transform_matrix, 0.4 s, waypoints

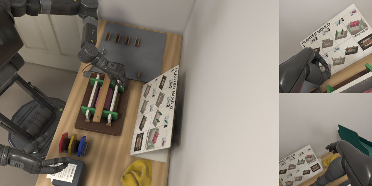R 534 -196 384, 30 82 -48, 94 -33 3, 96, tips 15 -12 123, 21 106 124, 4 106 125, -13 107 122, -28 104 102. L 541 231 189, 33 0 -94, -90 -28 -32, 5, tips 15 -33 124, 16 -60 125, 7 -45 65, -10 -42 58, -22 -41 52. Base. Camera 807 -282 1151, -15 47 -87, 88 46 10
right matrix: 0.132 0.944 0.302 0.534 0.464 -0.328 0.823 -0.196 0.876 0.031 -0.482 0.384; gripper: 0.096; thumb: 0.015 -0.012 0.123; index: 0.021 0.106 0.124; middle: 0.004 0.106 0.125; ring: -0.013 0.107 0.122; little: -0.028 0.104 0.102
left matrix: 0.270 -0.905 0.330 0.541 -0.959 -0.285 0.003 0.231 0.091 -0.317 -0.944 0.189; gripper: 0.005; thumb: 0.015 -0.033 0.124; index: 0.016 -0.060 0.125; middle: 0.007 -0.045 0.065; ring: -0.010 -0.042 0.058; little: -0.022 -0.041 0.052
base: 0.000 0.000 0.000

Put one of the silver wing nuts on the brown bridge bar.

right matrix: 0.131 0.944 0.302 0.534 0.465 -0.328 0.823 -0.197 0.876 0.032 -0.482 0.384
left matrix: 0.496 -0.859 0.125 0.525 -0.865 -0.502 -0.017 0.088 0.077 -0.099 -0.992 0.174; gripper: 0.000; thumb: 0.015 -0.039 0.123; index: 0.016 -0.054 0.124; little: -0.021 -0.040 0.053
